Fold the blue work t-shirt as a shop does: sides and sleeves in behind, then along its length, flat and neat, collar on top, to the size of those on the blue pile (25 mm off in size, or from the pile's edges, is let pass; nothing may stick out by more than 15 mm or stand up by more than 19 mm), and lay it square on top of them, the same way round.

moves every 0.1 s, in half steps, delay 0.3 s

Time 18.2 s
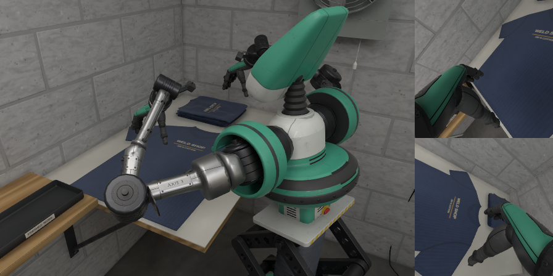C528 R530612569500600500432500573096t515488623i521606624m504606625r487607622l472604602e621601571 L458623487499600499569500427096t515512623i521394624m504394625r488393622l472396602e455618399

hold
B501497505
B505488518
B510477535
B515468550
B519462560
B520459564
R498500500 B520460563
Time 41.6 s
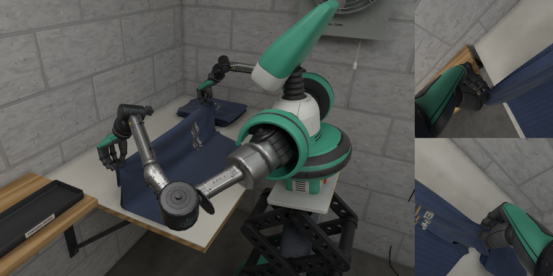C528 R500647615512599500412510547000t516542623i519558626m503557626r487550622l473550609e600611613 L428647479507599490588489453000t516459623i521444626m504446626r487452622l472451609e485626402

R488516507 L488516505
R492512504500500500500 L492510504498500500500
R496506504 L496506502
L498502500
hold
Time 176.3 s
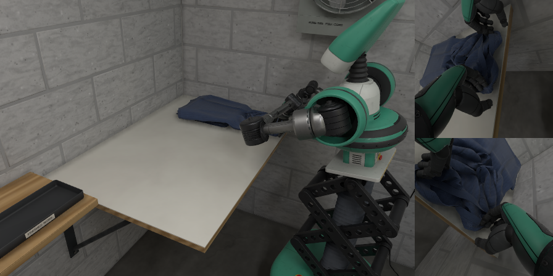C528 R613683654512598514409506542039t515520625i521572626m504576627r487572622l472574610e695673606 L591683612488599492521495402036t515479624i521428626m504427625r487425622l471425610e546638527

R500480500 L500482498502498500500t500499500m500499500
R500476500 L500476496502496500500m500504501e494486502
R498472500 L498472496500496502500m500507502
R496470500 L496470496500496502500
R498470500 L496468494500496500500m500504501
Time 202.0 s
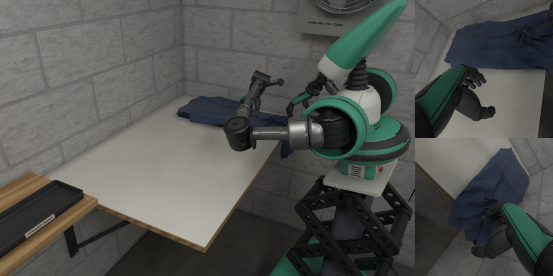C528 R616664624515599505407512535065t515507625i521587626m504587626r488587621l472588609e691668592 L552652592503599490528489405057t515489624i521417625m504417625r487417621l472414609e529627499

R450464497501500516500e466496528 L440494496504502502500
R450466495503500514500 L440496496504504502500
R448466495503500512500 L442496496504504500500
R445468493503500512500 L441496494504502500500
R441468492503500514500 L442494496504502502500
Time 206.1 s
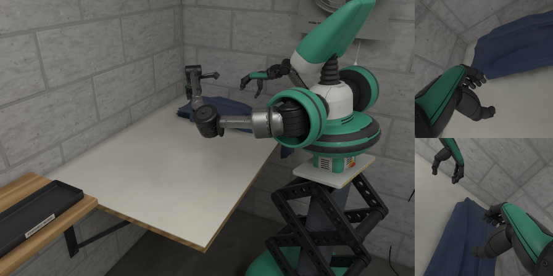C528 R554638639471594518420466549065t515507625i521587626m504587626r488587621l472589609e647661616 L489649623500600500501500400057t515489624i521417625m504417625r487417621l472414609e501624520

B518505482
B512503488
B505502494
hold
hold
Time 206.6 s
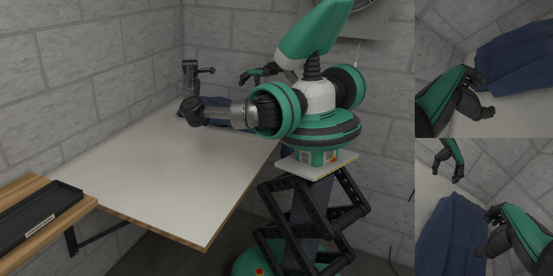C528 R554639654473594521425466557065t515507625i521587626m504587626r488587621l472589609e644661621 L488649644500600500491500400057t515489624i521417625m504417625r487417621l472414609e489624540

hold
hold
L498506504
L498512508
L499520512502500500500
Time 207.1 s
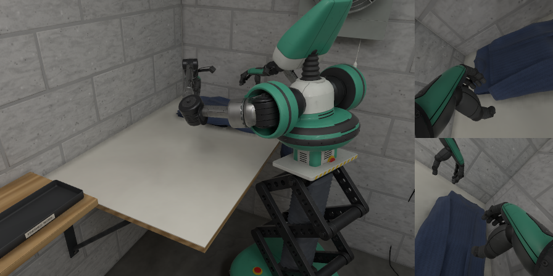C528 R554638654473594521426466558065t515507625i521587626m504587626r488587621l472589609e644661621 L488648646500600500490500400057t515489624i521417625m504417625r487417621l472414609e488624542

L499526516
L497530518502500500500
L497532520
L497532520504500500500
L497532520
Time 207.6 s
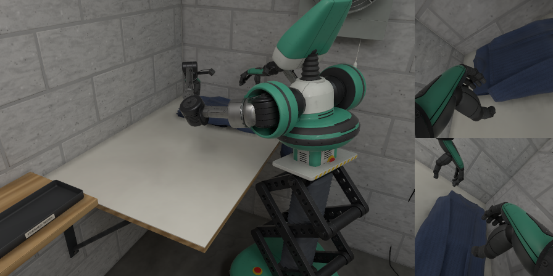C528 R554638655473594521426466558065t515507625i521587626m504587626r488587621l472589609e644661622 L488653648500600501490501400057t515489624i521417625m504417625r487417621l472414609e489625543

L497532518
L497530518502500500500
L497530518504500500500
L497528518
L499522514
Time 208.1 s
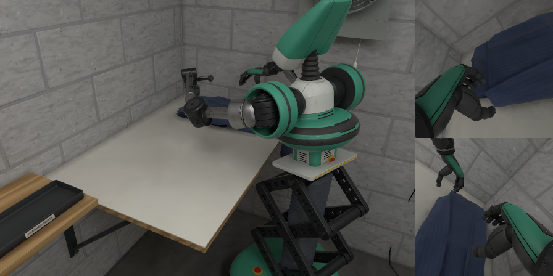C528 R554638655473594521426466558065t515507625i521587626m504587626r488587621l472589609e644661622 L487662654501600503490503401057t515489624i521417625m504417625r487417621l472414609e493628547

L499516510502500502500
hold
hold
hold
hold
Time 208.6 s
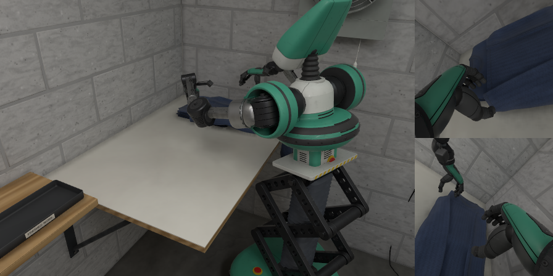C528 R554638655473594521426466558065t515507625i521587626m504587626r488587621l472589609e644661622 L486668658501600505490505401057t515489624i521417625m504417625r487417621l472414609e496630550

hold
L500498502
hold
L500498500
hold
hold
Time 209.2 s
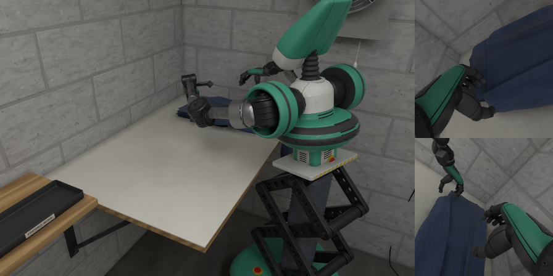C528 R554638655473594521426466558065t515507625i521587626m504587626r488587621l472589609e644661621 L486669659500600505490505401057t515489624i521417625m504417625r487417621l472414609e496630550

L500504498502500500500
L500508498504500500500
L502514498506500500500
L504516498508500500500
L504518498508500498500
L502516498508500498500
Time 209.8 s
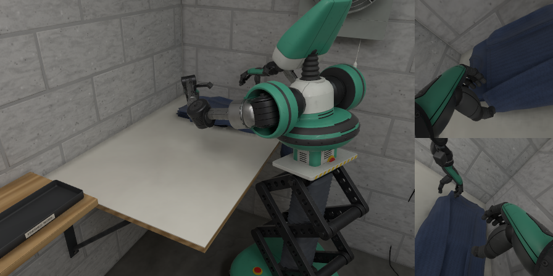C528 R554638655473594521426466558065t515507625i521587626m504587626r488587621l472589609e644661621 L486670659500600507490507401057t515489624i521417625m504417625r487417621l472414609e496631550

L502518496508500500500
L502518496508500500500
L504516498506500500500
L502510498504500500500
hold
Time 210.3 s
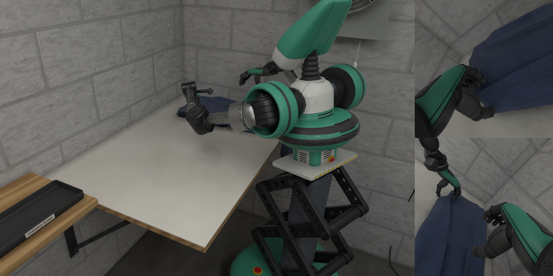C528 R554638655473594521426466558065t515507625i521587626m504587626r488587621l472589609e644661621 L487675658501599514490515402057t515489624i521417625m504417625r487417621l472414609e495635546

hold
L500500500
hold
hold
L500502500
L500504500
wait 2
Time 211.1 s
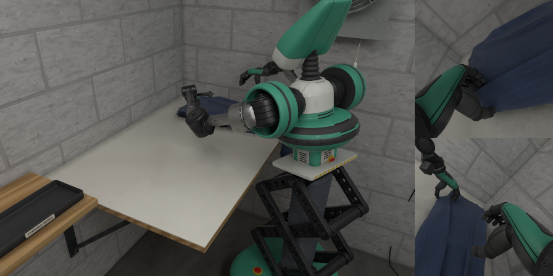C528 R554638655473594521426466558065t515507625i521587626m504587626r488587621l472589609e644661621 L487677658502599517490517402057t515489624i521417625m504417625r487417621l472414609e495638544

Lt500493500i500505500m500506500r500506500l500505500
Lt500488500i500511500m500511500r500511500l500511500
Lt500487500i500512500m500512500r500512500l500511500
Lt500489500i500512500m500512500r500511500l500511500
Lt501491498i500506499m500503499r500504500l500505500
L500504498t502475492i500514496m500508497r500504500l500505500
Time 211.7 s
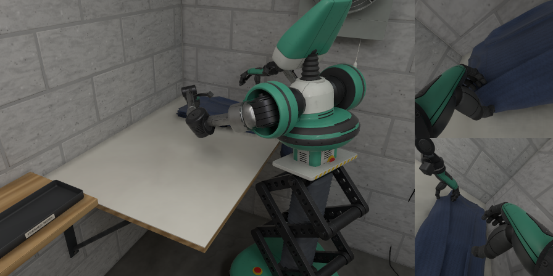C528 R554638655473594521426466558065t515507625i521587626m504587626r488587621l472589609e644661621 L487677658502598517490517402048t515484624i521421626m504421626r487422621l473419609e495638544

Lt504463484i500522493m500512496r500504500l500504500
Lt503470487i500520494
Lt502485494m500508499r500505500l500505500
Lt501494499i499511497m500504500r500505500l500505500
Lt500501502i499508499m500502501l500505500
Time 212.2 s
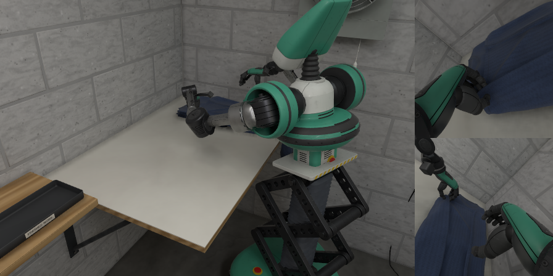C528 R554639655473594521426466558065t515507625i521587626m504587626r488587621l472589609e644661621 L487677658502598517490517402005t517456618i521438623m504434623r487433621l472431609e495638544

Lt499505503i499506499r500504500l500504500
Lt499507504i500505500m500501501r500504500l500504500
Lt499508504i500503500
Lt499508503m500500501
Lr500502500l500502500
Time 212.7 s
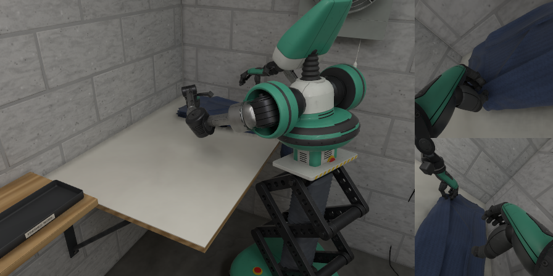C528 R554638655473594521426466558065t515507625i521587626m504587626r488587621l472589609e644661621 L487677658502598517490517402000t517453619i521439625m504439624r487440622l472438609e495638544

hold
Lt500503501i500501500
hold
L500504498t500503501
L500502498
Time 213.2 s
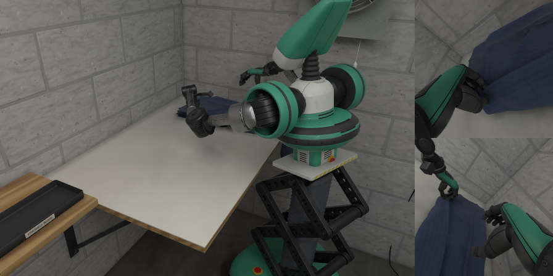C528 R554638655473594521426466558065t515507625i521587626m504587626r488587621l472589609e644661621 L487677658502598518490518402009t515464623i521440625m504440624r487444622l472442609e495638544

L500500498i500501500
L500494496
L498492496
L498494494r500501500
L497496490t500504501i500497500m500498501r500492500l500493500
L497498486t500507501i500493500m500494501r501491500l500491500
L497500484m500494500r501490500l501492500
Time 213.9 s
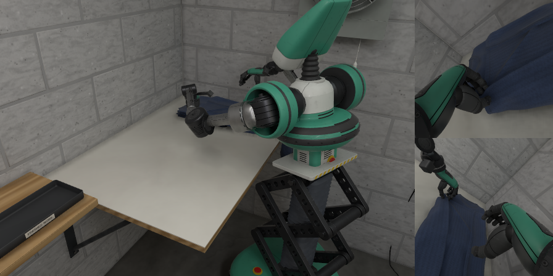C528 R554638655473594521426466558065t515507625i521587626m504587626r488587621l472589609e644661622 L487676657502599517490517402011t515466624i521440625m504439625r487444622l472442609e494637543

L497500484r500494500l500494500e489496485
L495502484496500500500t500502500
L495502486494500500500
L497506488494500500500
L497508488494500500500
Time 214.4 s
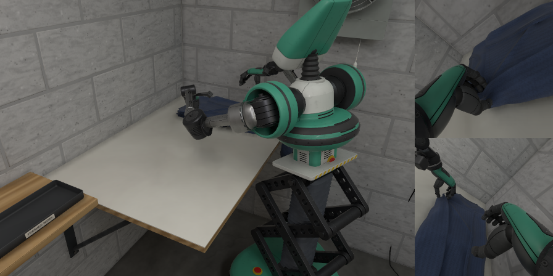C528 R554638655473594521426466558065t515507625i521587626m504587626r488587621l472589609e644661621 L486676654501599517490517402024t515472625i521433625m504433625r488433622l472432609e492638540

L497508490494500500500
L500506494496500500500
L500502496
L500500498498500500500
hold
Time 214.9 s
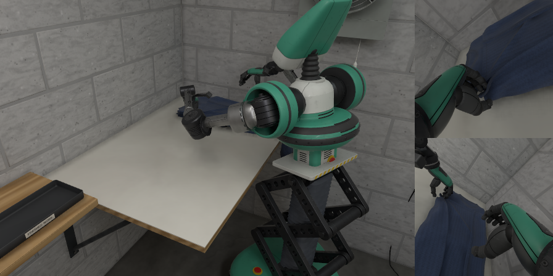C528 R554638655473594521426466558065t515507625i521587626m504587626r488587621l472589609e644661621 L485677651501599511490511401025t515473625i521433625m504433625r487433622l472431609e491637539

hold
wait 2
L500502498504500500500
L498504498508500500500
L496506496510500499500
L496508496514500497500
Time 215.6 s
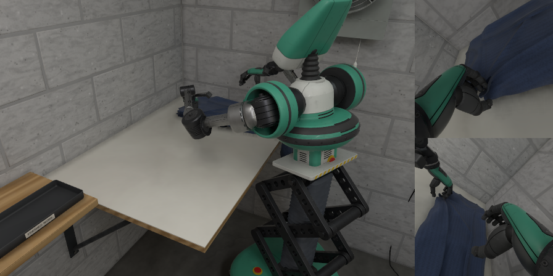C528 R554638655473594521426466558065t515507625i521587626m504587626r488587621l472589609e644661621 L485678650501599511490511401025t515473625i521433625m504433625r487432622l472431609e491637538

L494508496516500497500
L492508494514500499500
L496508496514500499500
L494508496514500499500
L494506494512500499500
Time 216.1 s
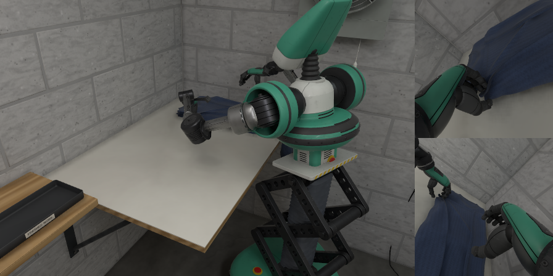C528 R554638655473594521426466558065t515507625i521587626m504587626r488587621l472589609e644661621 L484679650502598521490521403025t515473625i521433625m504433625r487432622l472431609e491640534

L498504496510500499500
hold
L498500500
hold
hold
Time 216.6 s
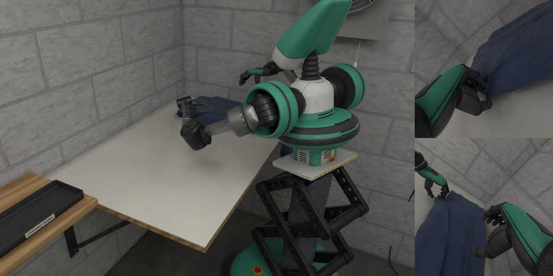C528 R554638655473594521426466558065t515507625i521587626m504587626r488587621l472589609e644661621 L483681649503595532490532406025t515473625i521433625m504433625r487432622l472431609e491644529

Lt500496500i500503500m500502500r500503500l500504500
Lt500494500i500505500m500504500r500505500l500506500
L502500500498500500500t500494500i500505500m500504500r500505500
Lt500494500i500505500m500505500r500505500l501506500
L502500500498500500500t500495500i500505500m500505500r500505500l500506500
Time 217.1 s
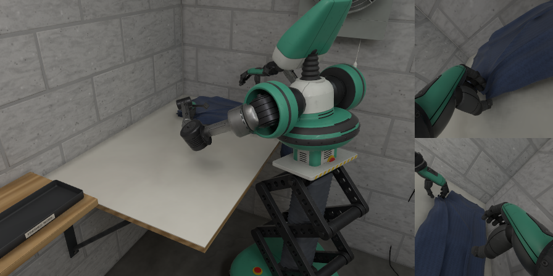C528 R554638655473594521426466558065t515507625i521587626m504587626r488587621l472589609e644661621 L483681649503595532490532406022t515471625i521435625m504434625r487434622l472433610e491644529

Lt500495500i500506500m500505500r500505500l500506500
Lt500495500i500506500m500505500r500505500l500506500
L500498500498500500500t500495500i500506500m500505500r500505500l500506500
Lt500494499i500506499m500505500r500505500l500506500
Lt500493499i500507499m500505500r500505500l500506500
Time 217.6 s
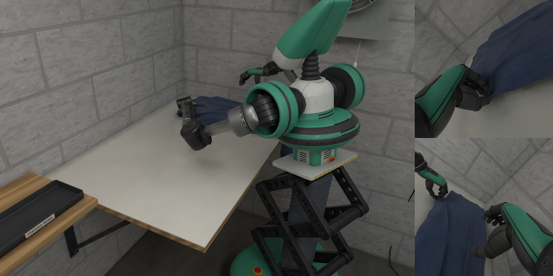C528 R554638655473594521426466558065t515507625i521587626m504587626r488587621l472589609e644661621 L483681649503595531490531405006t515463625i521443626m504441625r487442622l472442610e491644529

L502500500498500500500t500493499i500507498m500506499r500505500
Lt500497499i500508498m500506499r500506500
Li499504499m500507499
Lt500488496i499507497m501503498
Lt502471489i498514494m501506496
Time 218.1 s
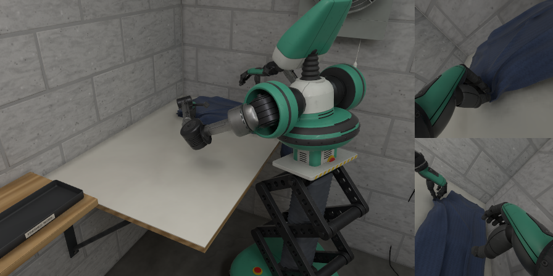C528 R554638655473594521426466558065t515507625i521587626m504587626r488587621l472589609e644661621 L483681649503596529490529405000t515462626i522447626m504447626r487449622l472451610e491644530

Lt505458478i497522489m501510493
Lt506455474i497526487m501513493
hold
L498494498t507463477m501506497
L498488496498500500500
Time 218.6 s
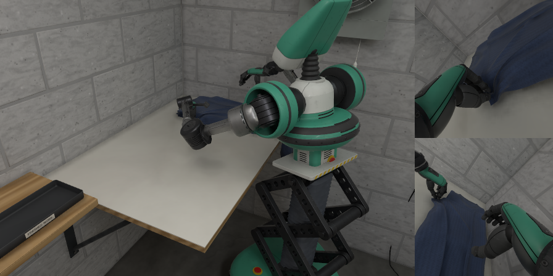C528 R554638655473594521426466558065t515507625i521587626m504587626r488587621l472589609e644661621 L483681649503596529490529405000t515457624i523446627m503452623r487453622l472451610e491643530

L496480494496500500500
L494474494496498500500
L492468494496498500500t508464478
L492466493496498500500
L494468492494498500500
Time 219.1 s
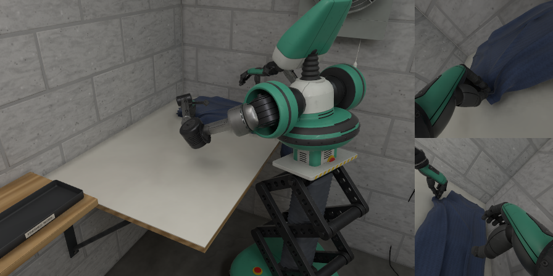C528 R554638655473594521426466558065t515507625i521587626m504587626r488587621l472589609e644661621 L482679648503596527491527404000t513452623i522445627m503454623r487453622l472451610e490642530

L494468492494498500500
L494468494496498500500
L494470492496498500500
L494474494496498500500
L496480496
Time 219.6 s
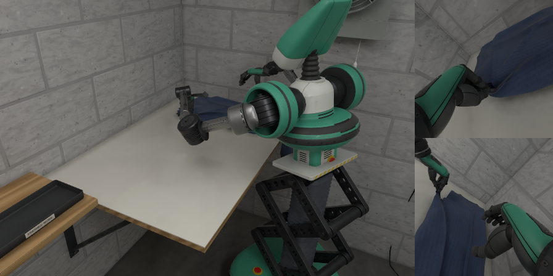C528 R554638655473594521426466558065t515507625i521587626m504587626r488587621l472589609e644661621 L480670646502597523493523403000t513451623i522445627m503454623r487453622l472451610e488639530

L498490498498500500500
hold
hold
hold
hold
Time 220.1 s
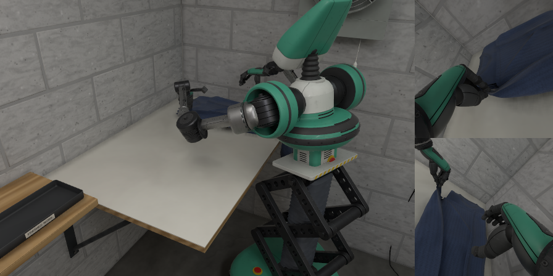C528 R554638655473594521426466558065t515507625i521587626m504587626r488587621l472589609e644661621 L479665645501598521493521402000t513451623i522445627m503454623r487453622l472451610e487636530

L500498498
L496490496
L492482493502498500500
L487472489502496500500
L483466487502494500500
L481458487502494500500
L481458485502494500500e487482485
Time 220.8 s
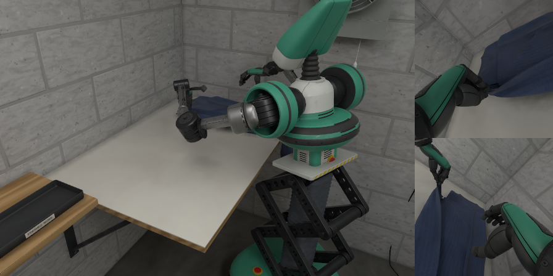C528 R554638655473594521426466558065t515507625i521587626m504587626r488587621l472589609e644661621 L478663644501598521494521402000t513451623i522445627m503454623r487453622l472451610e486635529

L483460485504494500500i496529486e487482485
L481460485504494500500
L481458485502494500500
L483460487502496500500
L485468491502496500500
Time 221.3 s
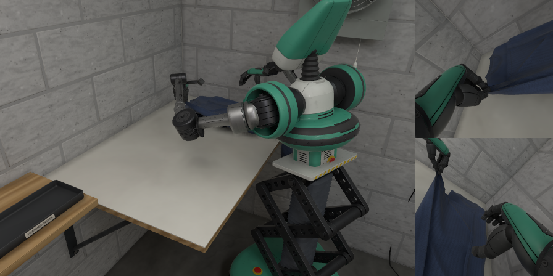C528 R554639655473594521426466558065t515507625i521587626m504587626r488587621l472589609e644661622 L473652641500597524500524403000t513451623i523445627m503454623r487453622l472451610e484632526

L490478493
L494488494
hold
hold
hold
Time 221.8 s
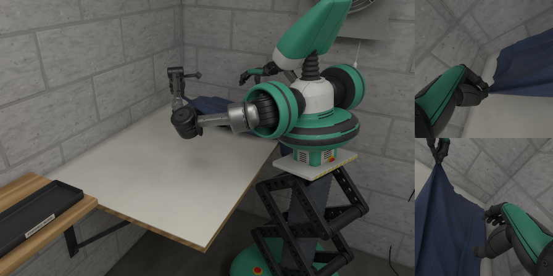C528 R554638655473594521426466558065t515507625i521587626m504587626r488587621l472589609e644661622 L469644638499597525503525403000t513451623i523445627m503454623r487453622l472451610e482629524

hold
L500500500502498500500 B499501501
B496506507
L500498498500500500500 B491513516
B485520525
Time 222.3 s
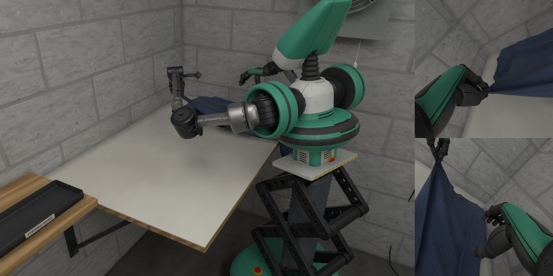C528 R554639655473594521426466558065t515507625i521587626m504587626r488587621l472589609e644661622 L469644638499597525503525403000t513451623i523445627m503454623r487453622l472451610e482628523

B480526533
B476532540
B473536546
B470539550
B468540552
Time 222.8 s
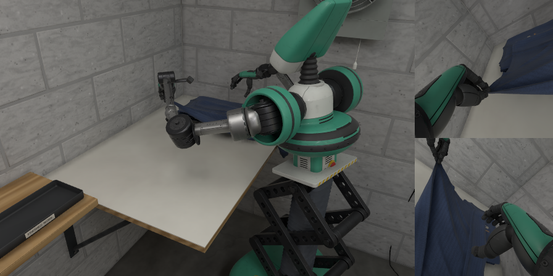C528 R540639638472594519421466551065t515507625i521587626m504587626r488587621l472589609e634661614 L456644614497597525512525404000t513451623i523445627m503454623r487453622l472451610e480628505

B468541552
B469540551
B472537547
B475533542
B479528536
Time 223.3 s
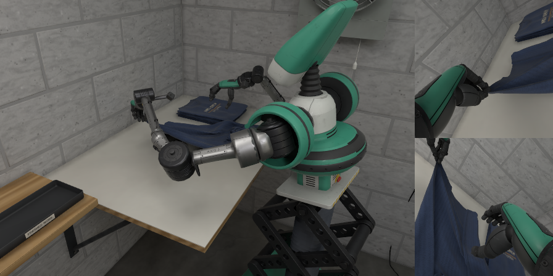C528 R513638598469594513413466535065t515507625i521587626m504587626r488587621l472589609e611661593 L436644558492597524530526408000t513451623i523444627m503454623r487453622l472451610e479628457

B483522528
B489515519
B495508510
hold
hold
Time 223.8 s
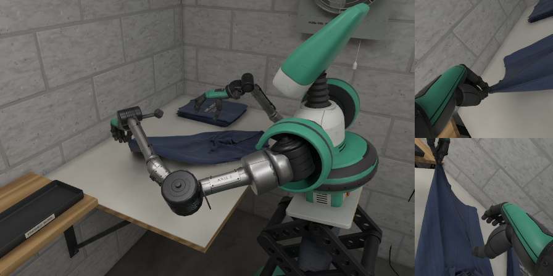C528 R500638566467594509409466523065t515507625i521587626m504587626r488587621l472589609e596661573 L428644516489597523542526413000t513451623i523444627m503454623r487453622l472451610e486628419

hold
hold
hold
hold
hold
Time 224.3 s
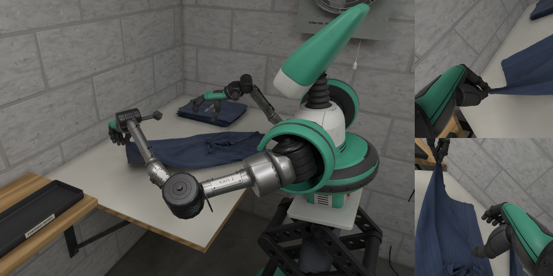C528 R498639564467594508409466522065t515507625i521587626m504587626r488587621l472589609e594661571 L428644514489597523543526413000t513451623i523444627m503454623r487453622l472451610e487629415

hold
hold
hold
hold
hold
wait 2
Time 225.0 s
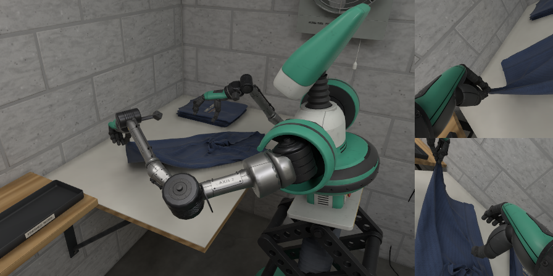C528 R498638564467594508409466522065t515507625i521587626m504587626r488587621l472589609e594661571 L428644514489597523543526413000t513451623i523444627m503454623r487453622l472451610e487628415

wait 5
R504502500500502500500 L498496498
R506504502500504498500 L492492496
R512508503498506496500 L486488493502498500500
R516510505496508494500 L479484489502496502500
R520514507496510492500 L473480486502494502500
R523516509498512492500 L469476484502494502500
R525518509498512492500 L467474484502496502500
R525516509496512492500 L465474482502494502500
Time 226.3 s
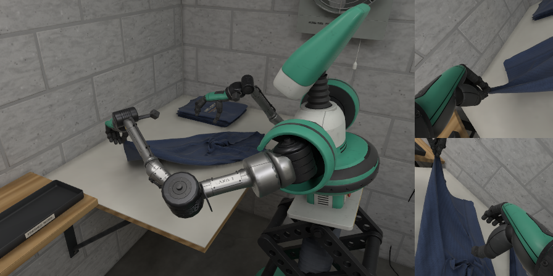C528 R501640565470595508409469526065t515507625i521587626m504587626r488587621l472589609e596662571 L425642512488596524544527414000t513451623i523444627m503454623r487453622l472451610e486628415

R525516511496514492500 L465474482
R525518511495514490500 L467474484502494502500
R525518509495514490500 L467474484502494502500
R524518507495514490500 L465474482502494502500
R525518509496512492500 L465472482502494502500
